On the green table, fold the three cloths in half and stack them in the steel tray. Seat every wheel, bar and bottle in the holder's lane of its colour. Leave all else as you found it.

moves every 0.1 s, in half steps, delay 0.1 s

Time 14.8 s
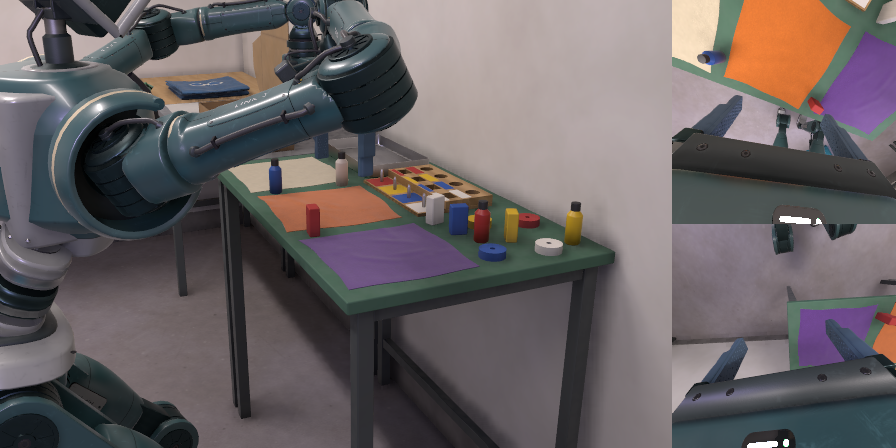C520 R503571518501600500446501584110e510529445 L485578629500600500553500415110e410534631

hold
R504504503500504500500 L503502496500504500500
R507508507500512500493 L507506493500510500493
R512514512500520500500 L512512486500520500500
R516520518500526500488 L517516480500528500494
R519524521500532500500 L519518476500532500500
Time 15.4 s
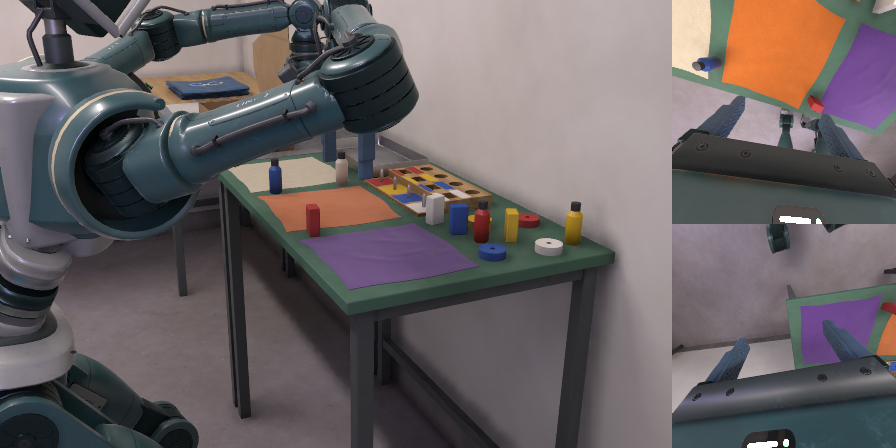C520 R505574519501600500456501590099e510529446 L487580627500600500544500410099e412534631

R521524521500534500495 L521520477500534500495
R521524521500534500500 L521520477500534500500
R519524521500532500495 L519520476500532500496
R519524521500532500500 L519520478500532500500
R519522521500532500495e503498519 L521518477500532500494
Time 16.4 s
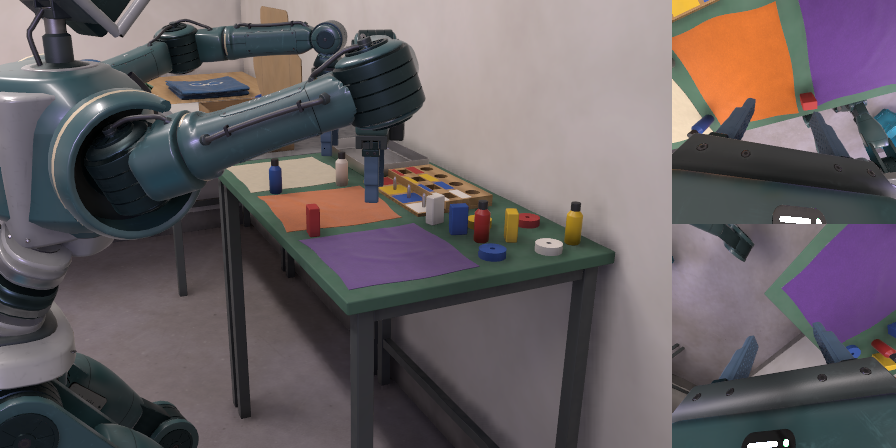C520 R516587531500600499516501599074e513531457 L498590614499600500483500402073e423540626

R519522521500532500495 L521518477500530498495
R519522521500532500500 L519518478500532500500
R519524521500532500495 L519518478500532500494
R521524521500532500500 L519520476500532500500
R521524523500534500495 L521520477500532500495
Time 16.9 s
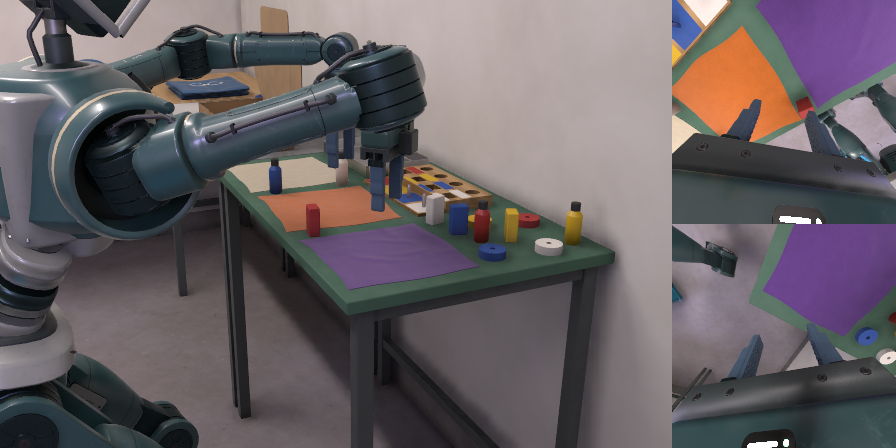C520 R521593537500600499545501589063e514534463 L503595608500600500454500411062e428543622

R521524523500534498500 L521520477500534500500
R519524521500532498495e501502522 L519520476500534500496
R520522519502532500500e501502522 L519518476500532500500
R519522521502532500495 L519518478500530500494
R519524521500532500500 L519520476500532500500
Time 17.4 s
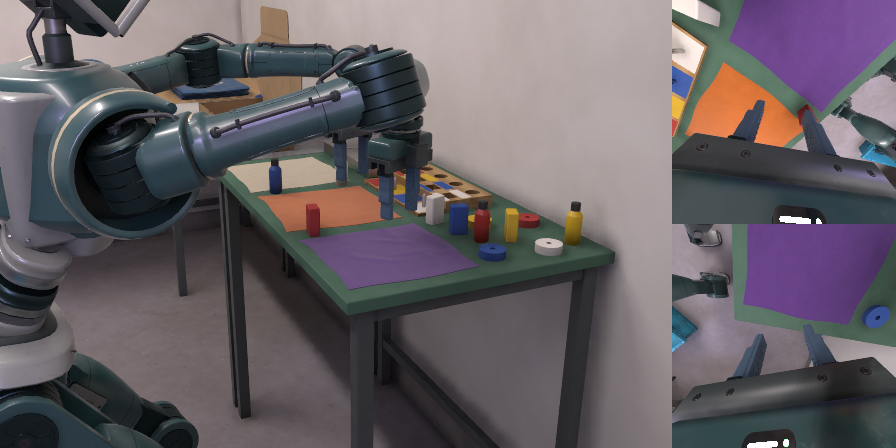C520 R527599542500600500571500571049e515535469 L509601602500600500429500429049e434546618

R521526521500534500495 L522520475500534500495
R521524521500534500500 L522520475500534500500
R519524521500532500500 L521518477500532500500e517506476
R515520520500528498500 L517516482500528498500
R512514514500522498500 L512512486500520498500
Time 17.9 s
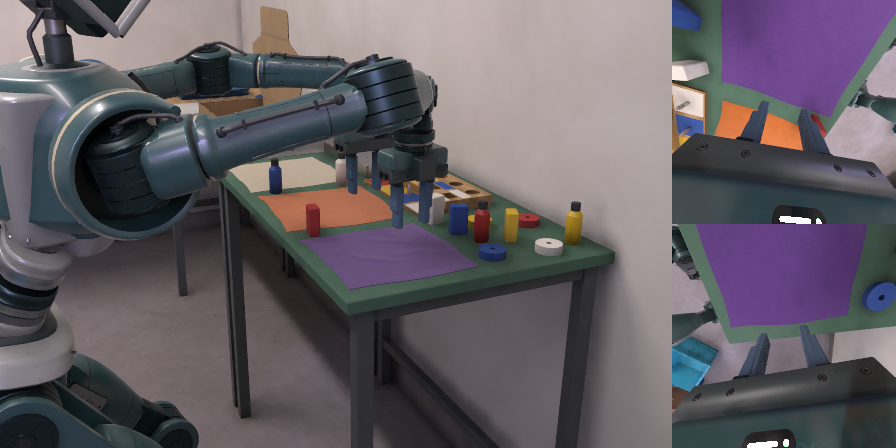C520 R532606548500600500589501546043e515539477 L514606596500600500411500454042e440549611

R507508509500512500500 L507508491500512500500
R504504503502504500497 L503502496500506500497
L500500500500502500497
R500498500500500500500 L500500500
hold
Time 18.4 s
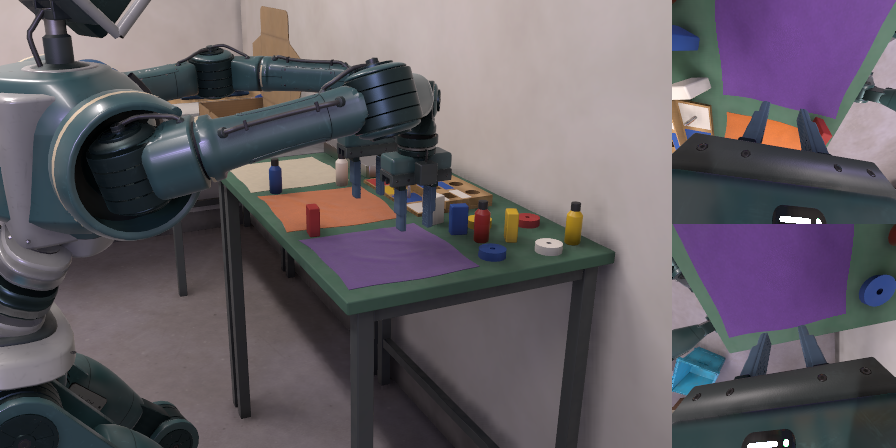C520 R534607550500600500592500538040e515540479 L516607594500600500408500462039e442550610

R500500500
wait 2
R496514497 L497512504
R492528497 L493528505
R494542499 L495544503
R498552500 L498552502
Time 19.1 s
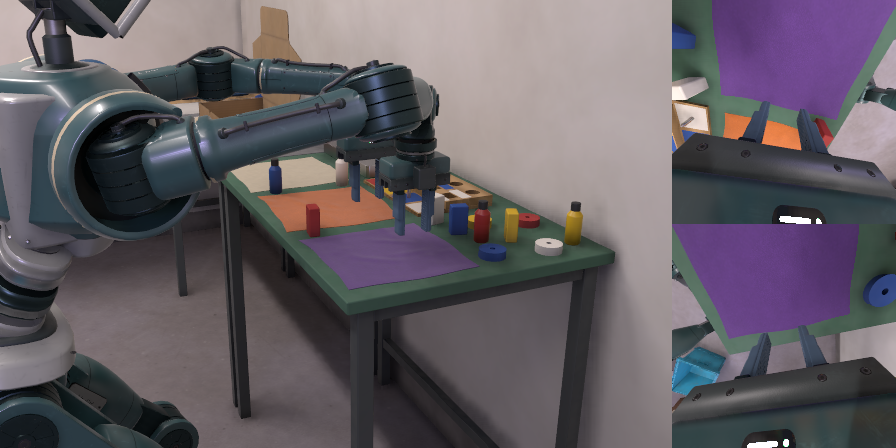C520 R533610549500600500592500538040e516541479 L515610594500600500408500462039e441552610

R500556500 L500554500
R500550500 L500550500
R500542500 L500544500e500516498
R500536500e501512508 L500536500
R500528500 L500526500
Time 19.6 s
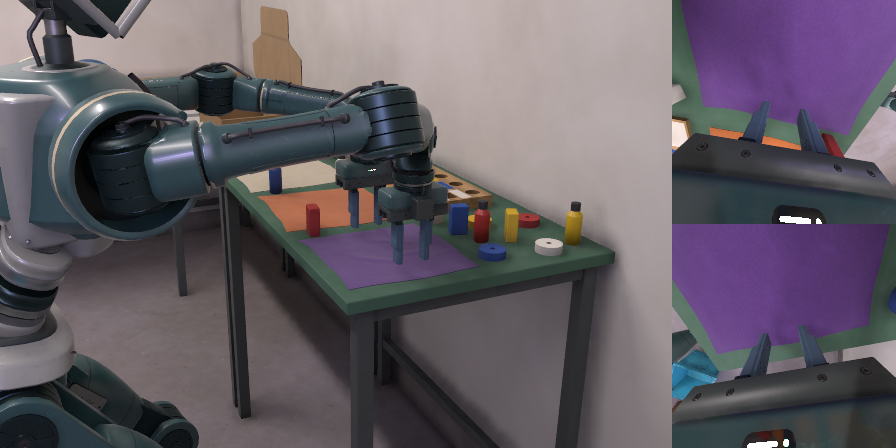C520 R533622549500600500592500539040e517548480 L515623594500600500408500462039e442558610

R498522500 L500520500
R500516500 L500516500
R500512500 L500512500
L500508500
R500510500500500500500
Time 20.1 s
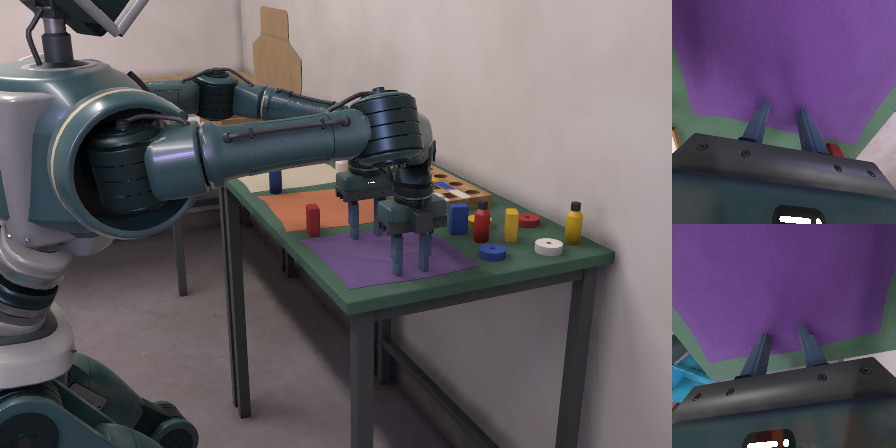C520 R533628549500600500592500538040e517549481 L515629594500600500408500462039e442561610

hold
hold
R500510500500500500493 L500506500500500500494
hold
R502510500500500500490
R502510500
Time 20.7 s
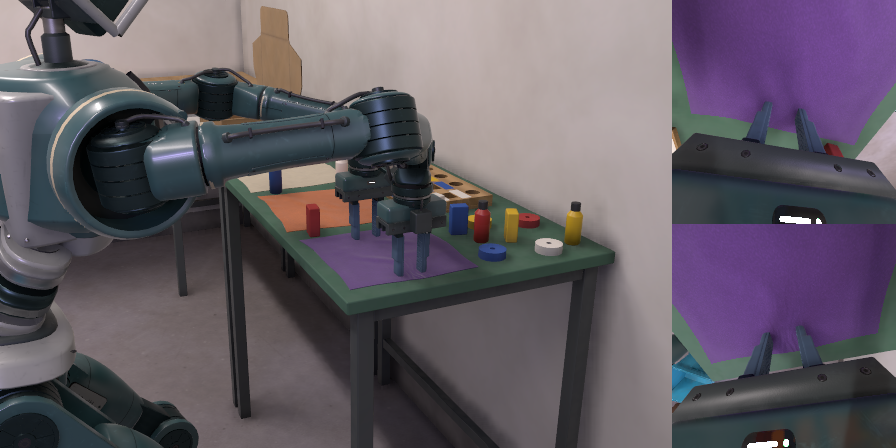C520 R533628549500600500592500539034e517549481 L514629594500600500408500462034e442561610

R502510500500500500504 L502506502500498500494
hold
hold
hold
R498510498500500500493 L502506502500500500495
hold
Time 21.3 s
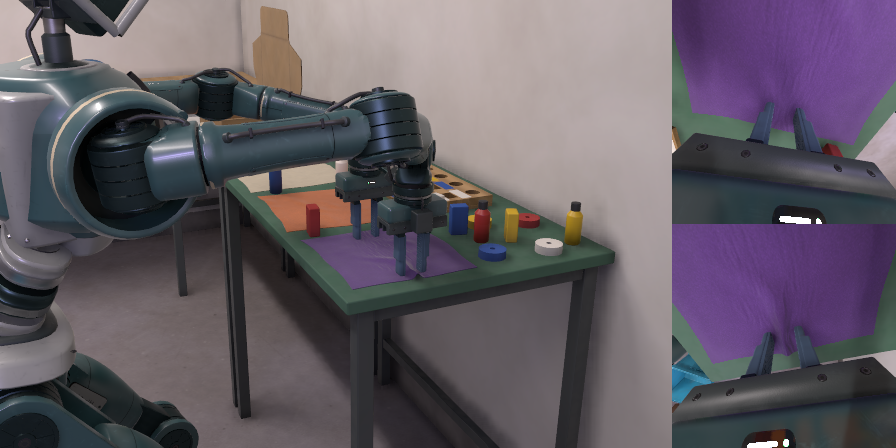C520 R533628550500600500592500539030e517549482 L515629594500600500408500461028e442561610

hold
hold
R502510500500500500494 L502506500502500500494
hold
hold
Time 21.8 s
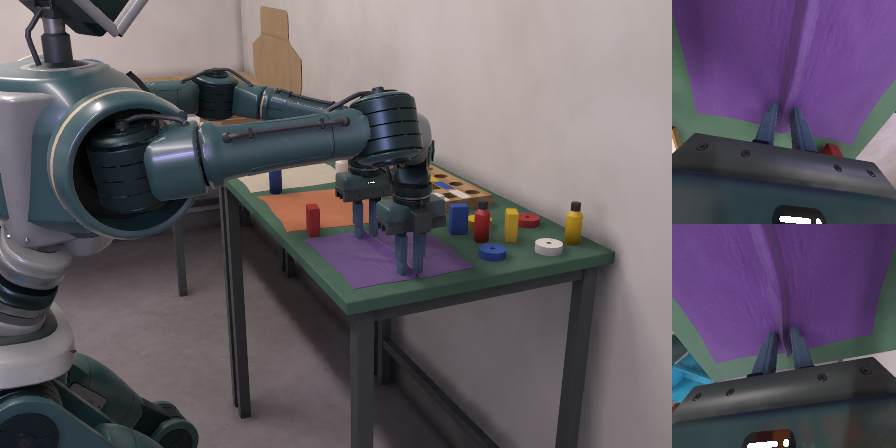C520 R532628550500600500592500539019e517549482 L515629594500600500408500461019e442561610

hold
R502510500500500500494 L502506500500500500494
hold
hold
hold
R502510498500500500495 L502506502500500500496
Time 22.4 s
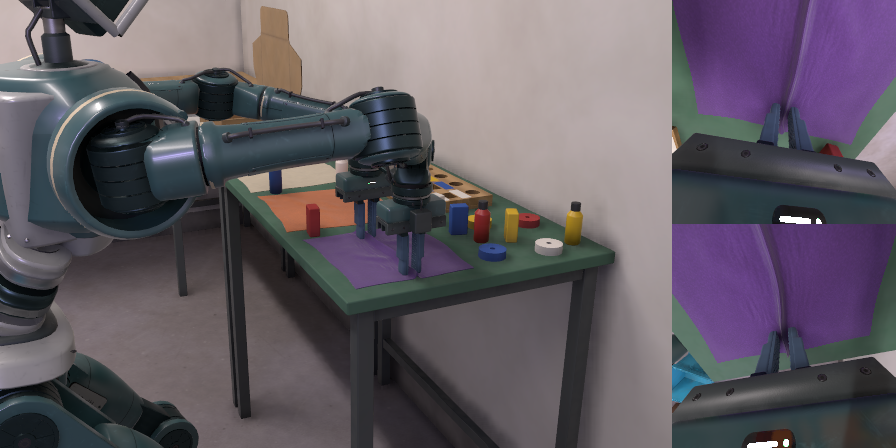C520 R532628550500600500592500539014e517549482 L515629594500600501408500461013e442561609

hold
hold
hold
R502510498500500500497 L502506502500500500497
R502510498500500500504
L500506500500500500504
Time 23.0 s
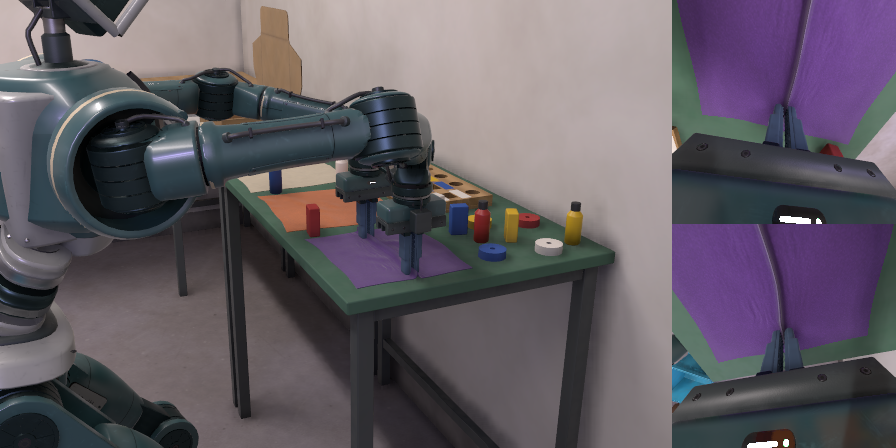C520 R533628550500600500592500539005e517549482 L515629594500600500408500461005e442561610

hold
hold
hold
R502502500 L502502500
hold
hold
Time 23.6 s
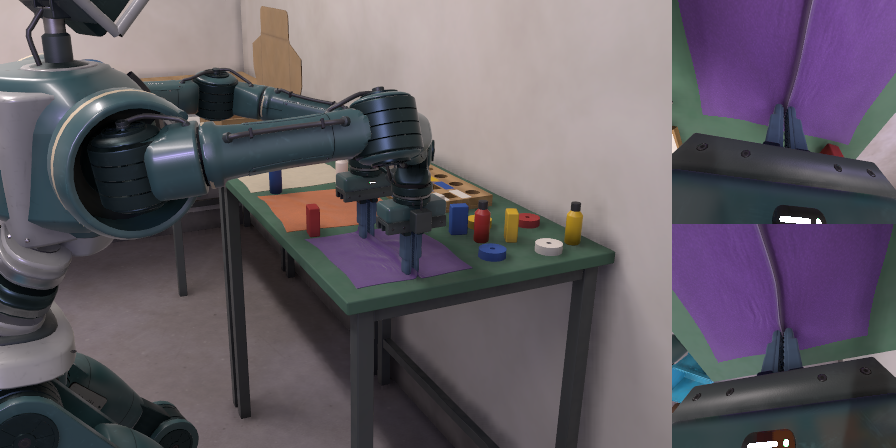C520 R533628550500600500592500539004e517549481 L515629594500600500408500461004e442561610

hold
hold
R500502500500500500490 L500502500500500500495
hold
hold
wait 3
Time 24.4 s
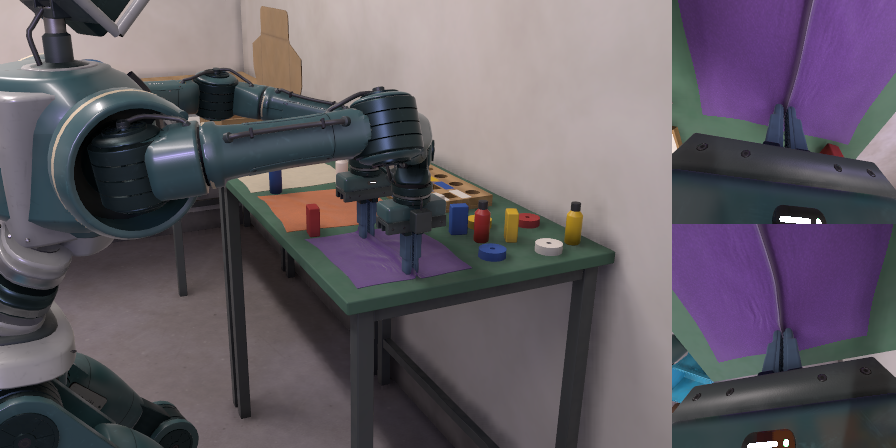C520 R533628550500600500592500539002e517549481 L515629594500600500408500461002e442560610

hold
hold
R500492500 L500492500
R502480500 L500478500
R502464500 L500462500
R500454502 L500454500
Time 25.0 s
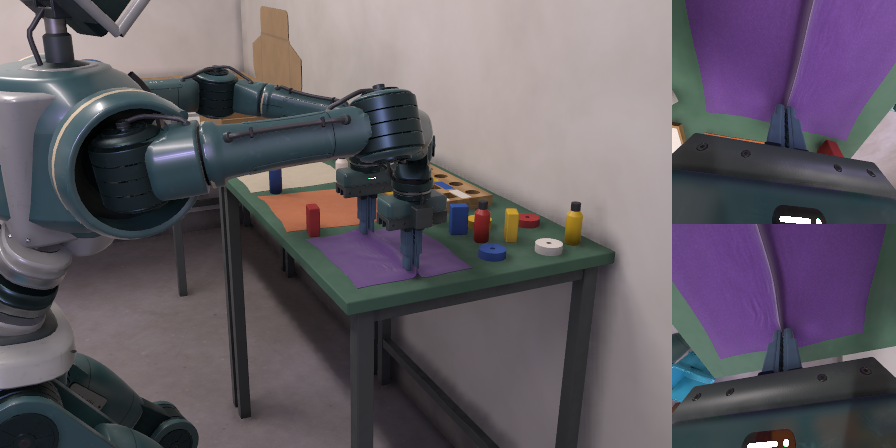C520 R533625550500600500592500539002e517548481 L515626594500600500408500461002e442559610

R500450502 L502450500
R502448500 L500450500
R500450500 L500450500
R500450500 L500450500
R502450500 L500450502e496470499
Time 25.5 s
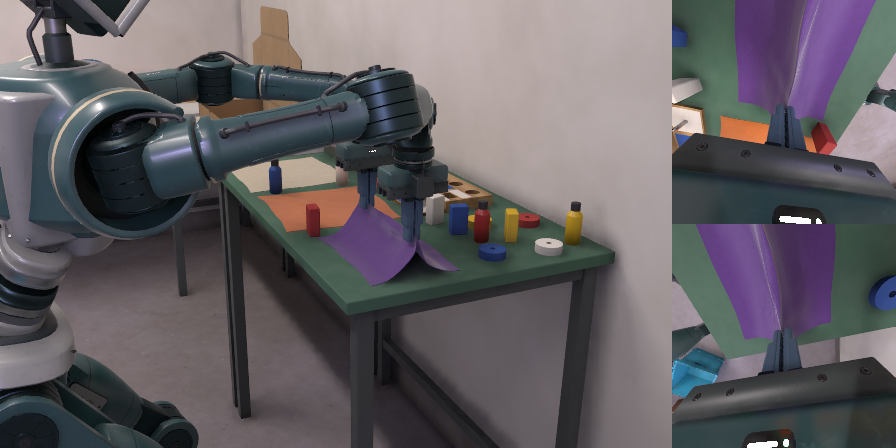C520 R533612550500600500592500539002e516542479 L515612594500600500408500461002e441553611

R502450500500500502500 L500450502e498470498
R500452500 L500450500e499472496
R500450500 L500450498
R502450500 L500450500
R502450500 L500450500
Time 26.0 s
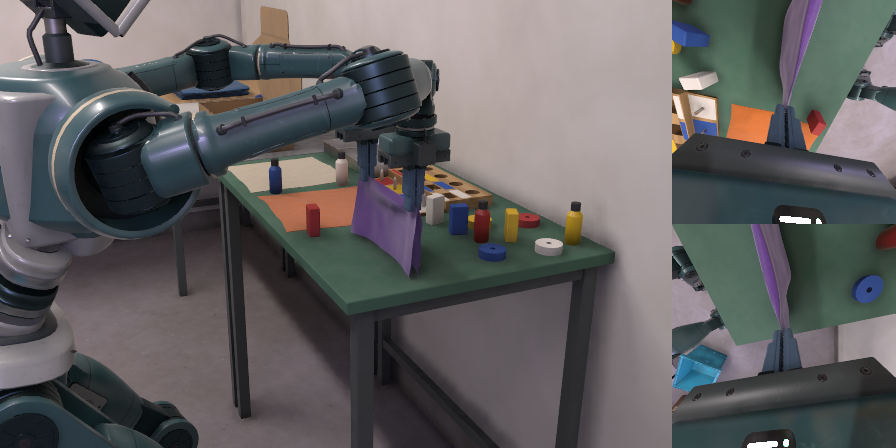C520 R533598550500600500592500539002e515536478 L515598594500600500408500461002e441546610

R500452502 L500450500
R500450502 L500450500
R502452500 L500450498
R502450500e490474503 L500450500
R500450500 L498450500
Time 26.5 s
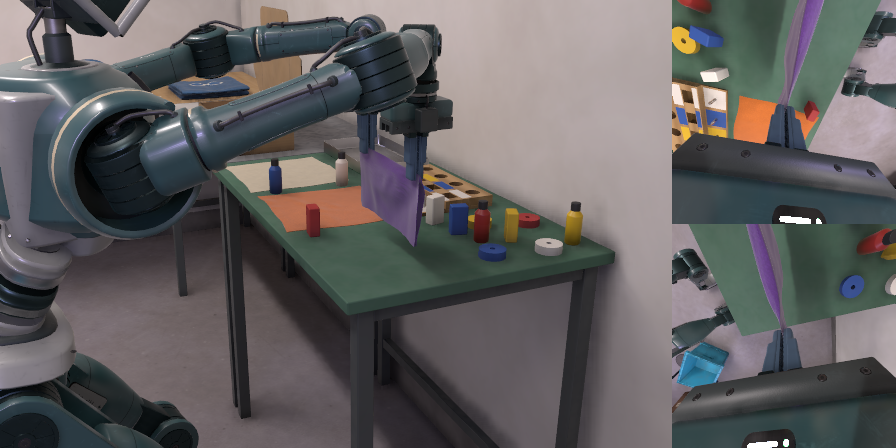C520 R533585550500600500592500539002e513531479 L515584594500600500408500461002e441540608

R500452500 L498452500
R500462500 L500462500
R502472500 L502474500
R502486500 L500486500
R500496500
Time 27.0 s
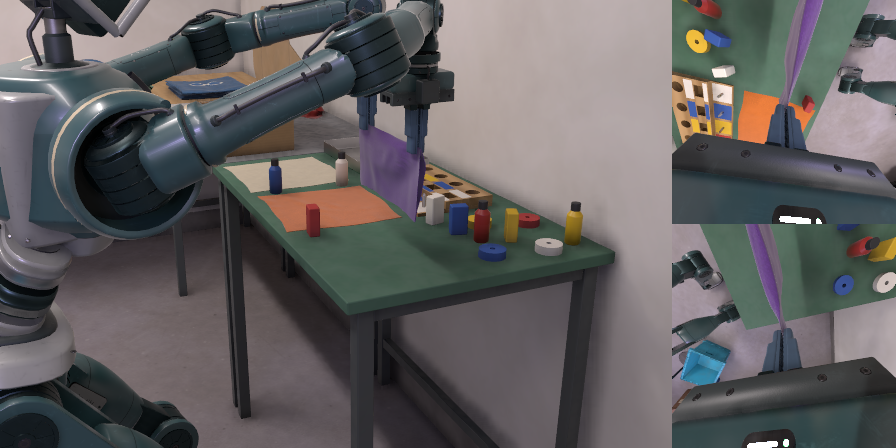C520 R534574550500600500592500539002e511526480 L515574594500600500408500461002e442535605

L500500500
L500500500498500500500
hold
hold
hold
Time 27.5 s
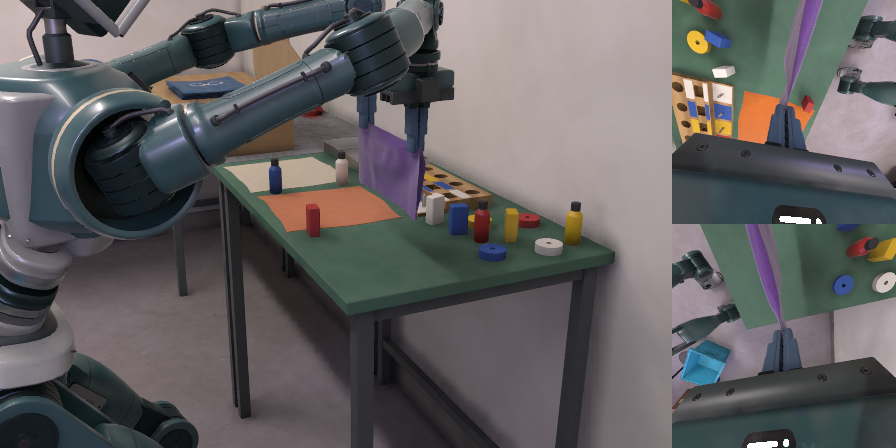C520 R533574550500600500592500539002e511526480 L515574594500600500408500461002e442535605

hold
hold
B500501500
B501503500
B503505499
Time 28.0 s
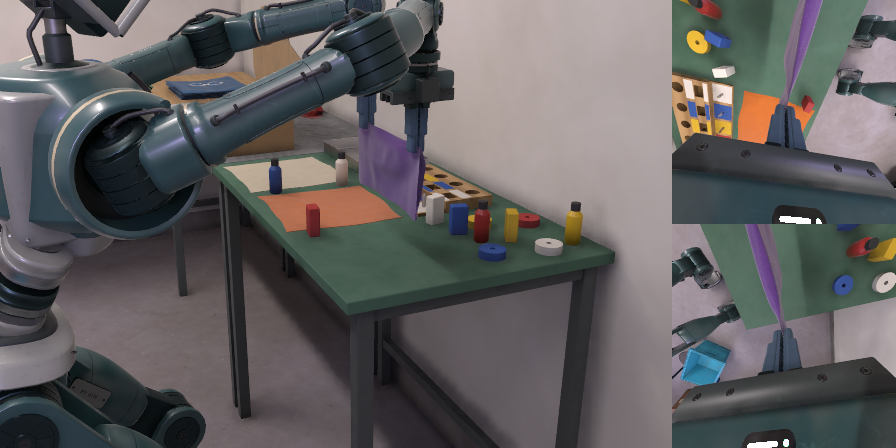C520 R533574550500600500592500539002e511526480 L515574594500600500408500461002e441535605

B504508499
B505511499
B506513499
B508515498
B509518498
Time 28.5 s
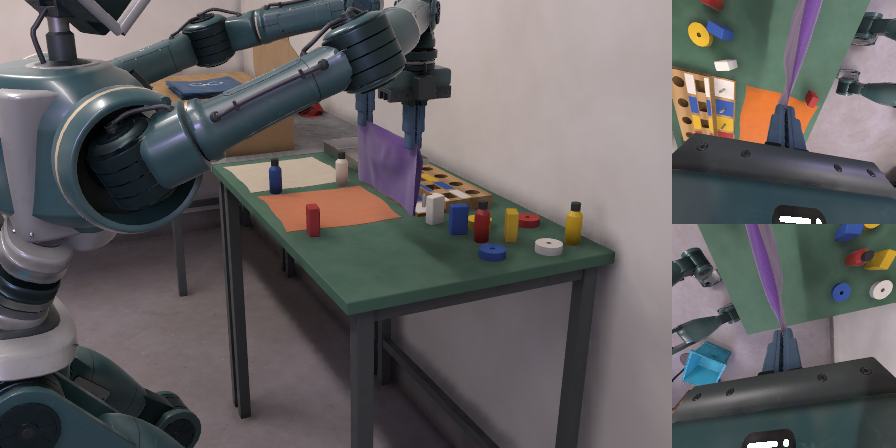C520 R533574555500600500592500538002e510526485 L514574599500600500408500461002e441535610

B510521497
B510523497
B512525497
B513527497
B514529497
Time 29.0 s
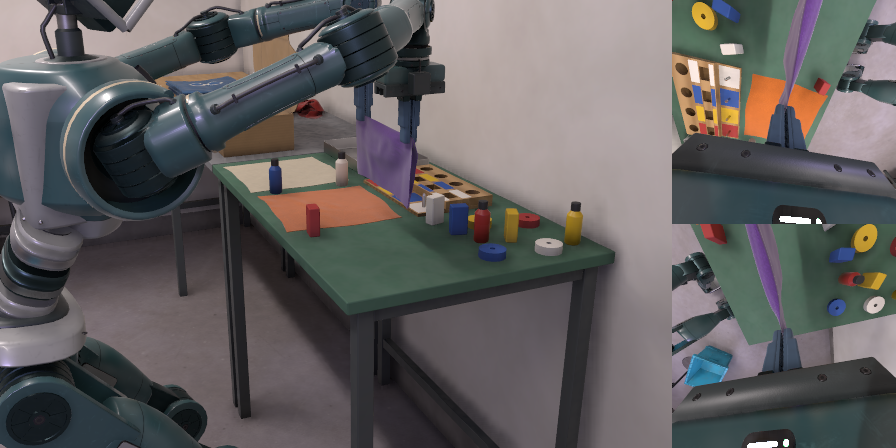C520 R532574568500600500593500537002e508526496 L514574612500600500407500463002e441535622

B514531497
B515532496
B516533496
B517535496
B518536496
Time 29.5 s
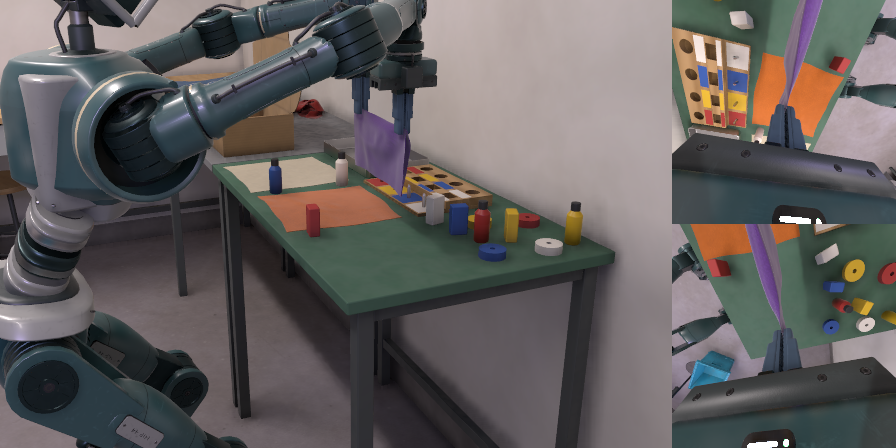C520 R530574585500600500593500536002e506526513 L513574630500600500407500464002e440535640

B518537496
B518538495
B518539495
B519540496
B519540496
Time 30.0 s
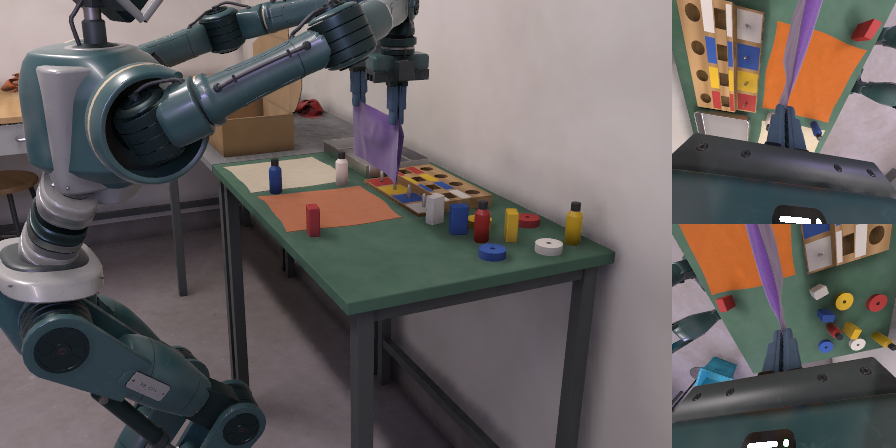C520 R529574603500600500594500535002e503526534 L512574648500600500406500465002e440535662

B519540495
B519540495
B519540495
B519540496
B519539496
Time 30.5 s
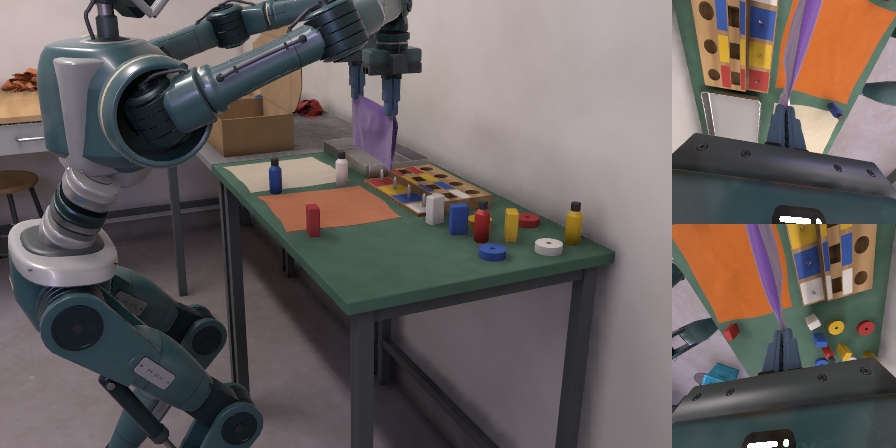C520 R528574625500600500594500533002e501526556 L512574670500600500406500467002e440535685

B518538496
R500500500 B518537495
L500500500 B518536495
B517535496
B516534497
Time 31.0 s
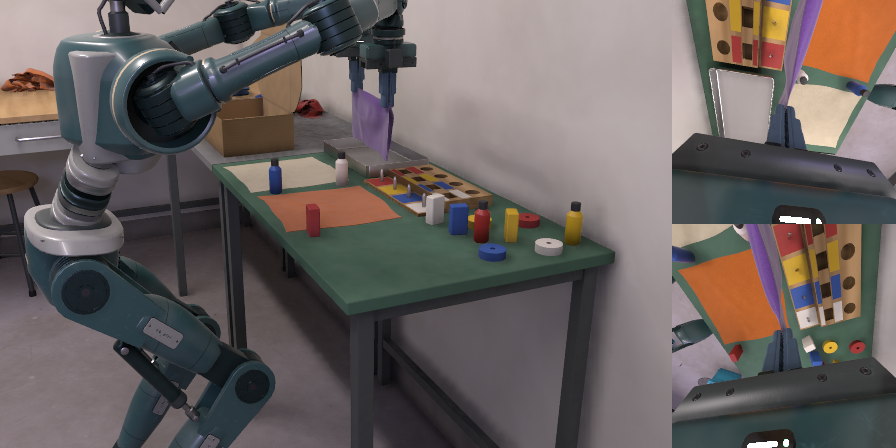C520 R528574647500600500595500531002e499526577 L512574693500600500405500469002e440535707

B515533496
B515531496
B514529497
B513527497
B512525497
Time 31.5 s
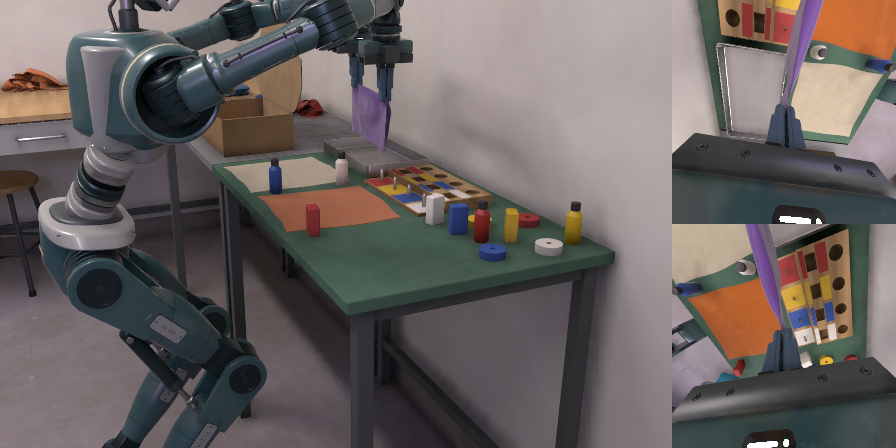C520 R527574665500600500595500530002e498526595 L513574710500600500405500470002e441535726

B511523497
B510521498
B508518498
B507516498
B506513498
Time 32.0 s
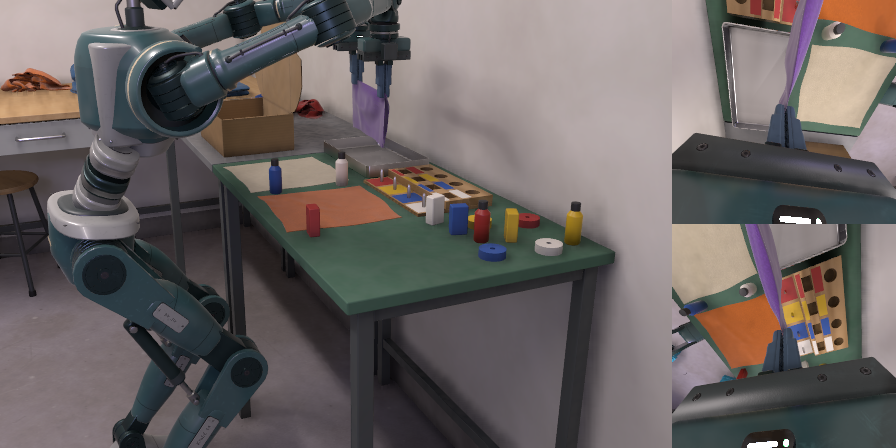C520 R527574676500600500596500529002e497526608 L513574722500600500404500471002e441535739

B506511499
B504508499
B503506499
hold
hold
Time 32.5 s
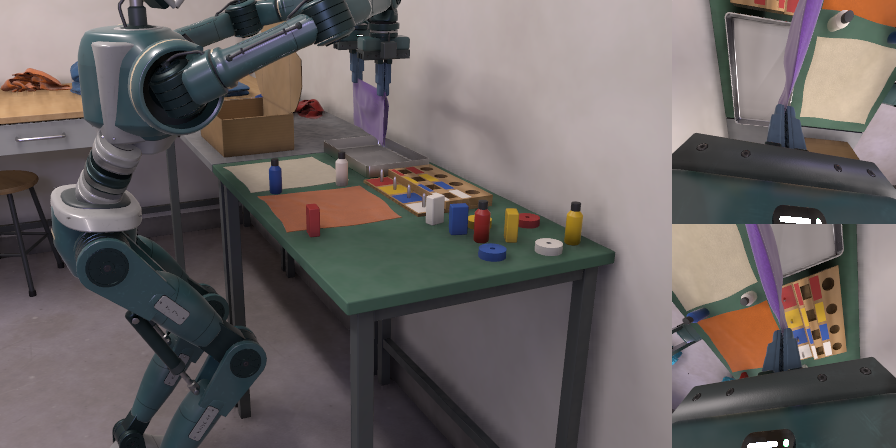C520 R527574680500600500596500529002e497526613 L513574727500600500404500471002e441535745

hold
hold
hold
hold
hold
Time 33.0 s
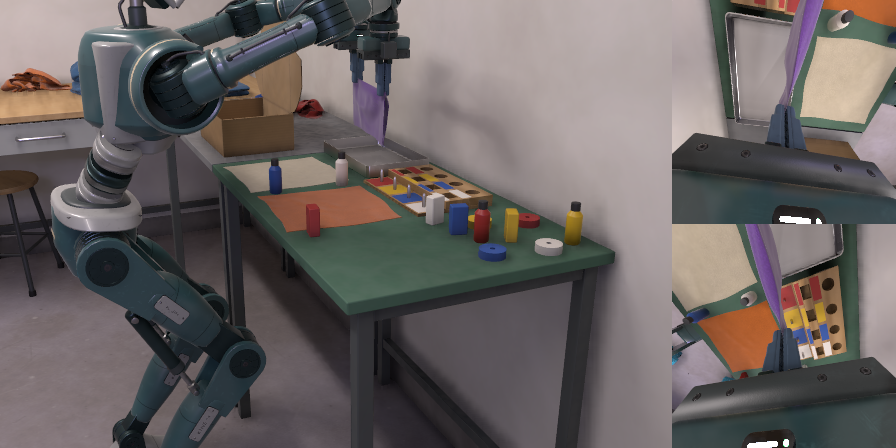C520 R527574681500600500596500529002e497526613 L513574727500600500404500471002e442535745

R505504509500500498500 L503504508500500498500
R510508518503498494500 L508508517503498494500
R514512528503498490500 L512512528503498490500
R519516535504498488500 L516514532504498488500
R521518539504498488500 L517518539504498488500
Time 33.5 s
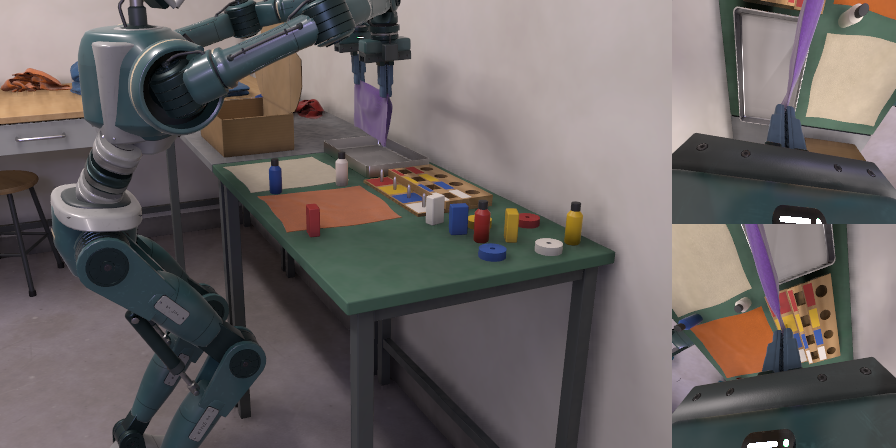C520 R530576685505600502595495530002e497527616 L515576731505600501405505470002e441536747

R523518540506496487500 L517518539504496488500
R521516539506496487500 L517516539506496487500
R521516539504496488500 L517516537506496487500
R521516539504498486500 L517518537506496489500
R521516539506498487500 L517516537504498488500
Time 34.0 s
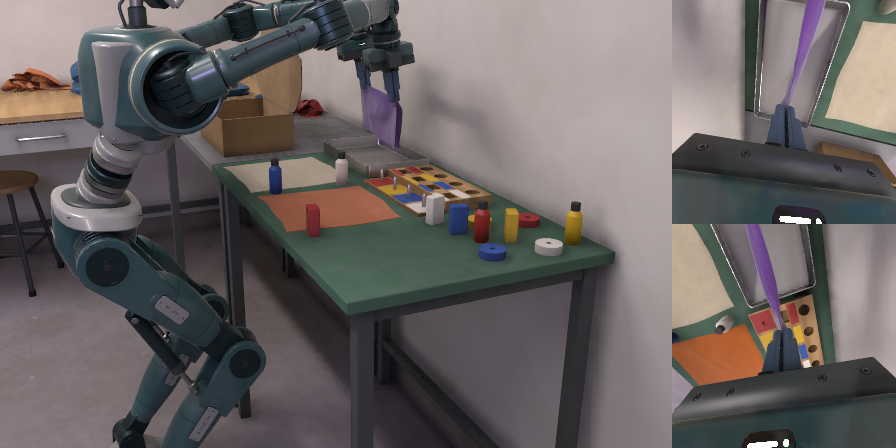C520 R535581696516599506593483533002e497529624 L520581741516598506407518467002e438538753

R521516537506496487500 L515514536504498488500
R521516539504496488500 L515516538504496486500
R521516537504498488500 L517518537506496487500
R521516537506498487500 L517516537506498489500
R521516539506496487500 L517516537506498489500e492504511
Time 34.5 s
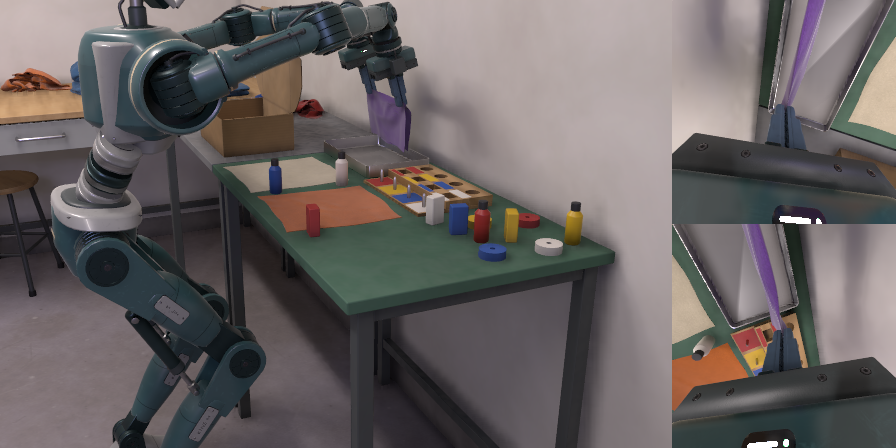C520 R541585706526596510590472534002e496533632 L524585751527596511411529466002e436542757

R521516539504496486500 L517516539504496486500
R521516539504498486500 L515514538504496486500
R519514539506498487500 L515516536504498488500
R516512531505496491500 L512514530503498490500
R511510522503498494500 L509508521503498492500
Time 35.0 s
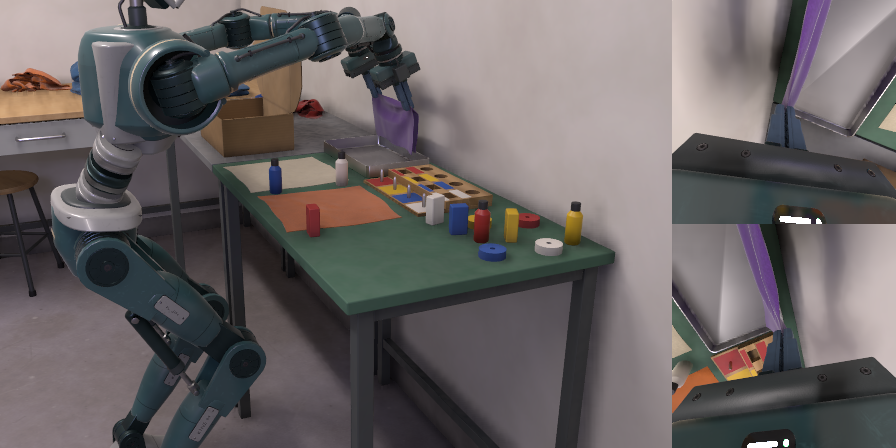C520 R547589717537592515585460535002e493537641 L528590761537592515415540465002e433544761

R507504511501500496500 L505504511
hold
L500500500
hold
hold
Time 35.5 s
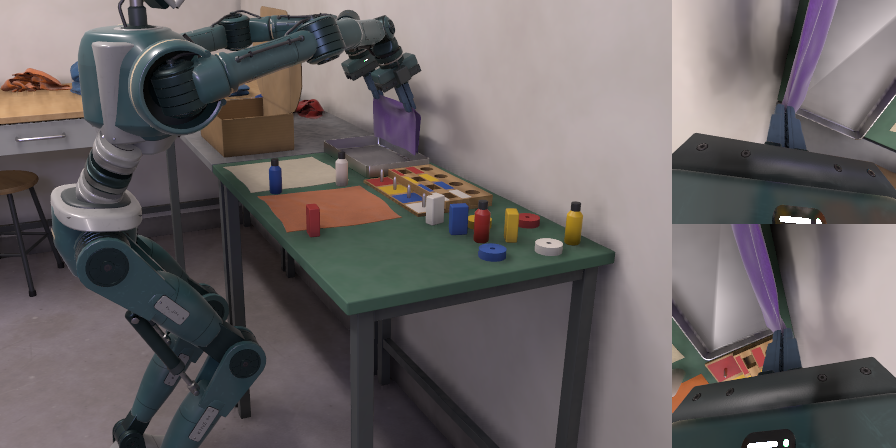C520 R548590719539591516584458535002e493539643 L529590763539591516417542465002e433545762

hold
hold
hold
hold
hold
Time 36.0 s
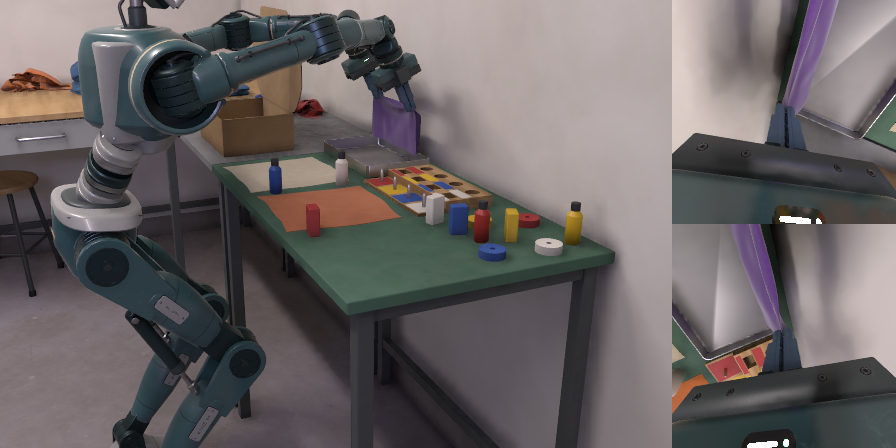C520 R548590719539591516584458535002e493539643 L529590763539591516417542465002e433545762

hold
hold
hold
hold
hold
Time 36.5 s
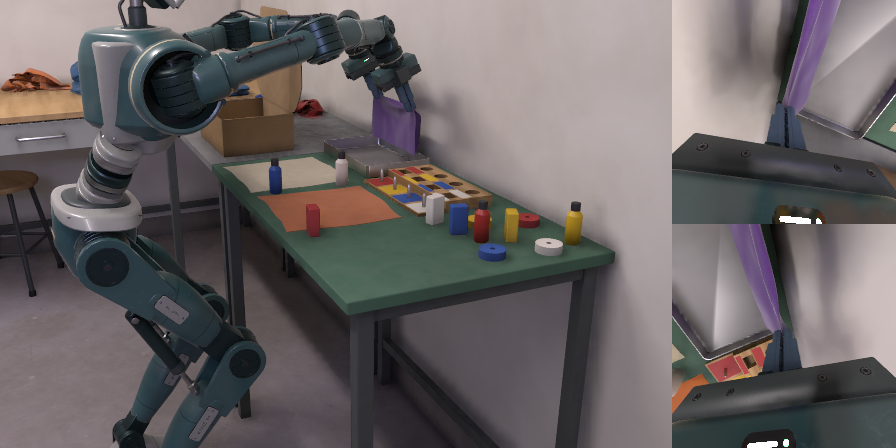C520 R548590719539591516584458535002e493539643 L529590763539591516417542465002e433545762

hold
hold
R497510504502498498500 L499510504
R495520505503498496500 L499520508502500498500
R501528506503500494500 L505526509503500496500
R509528505503500494500 L511526508503500494500
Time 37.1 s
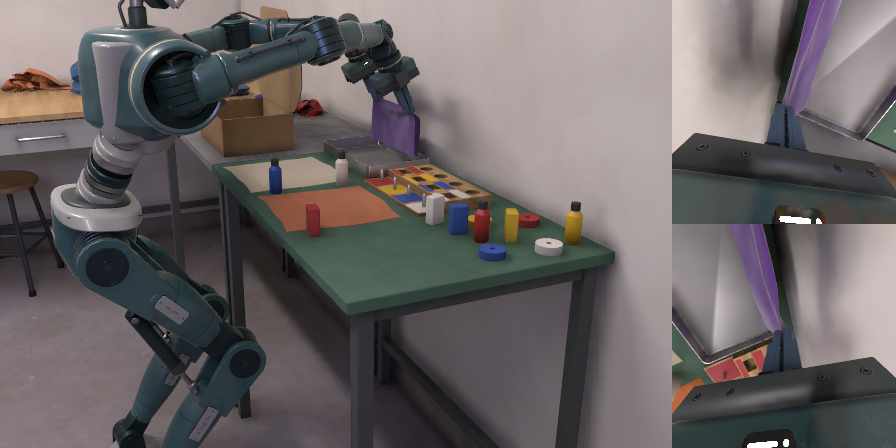C520 R547593719540590518583456535002e493539643 L529593764540590517417543465002e432546762

R515526506 L515526508503500494500
R517522508501500496500 L515524506
R509520505 L510520503500500498500
R498518498 L498518500
R489518494 L487520494
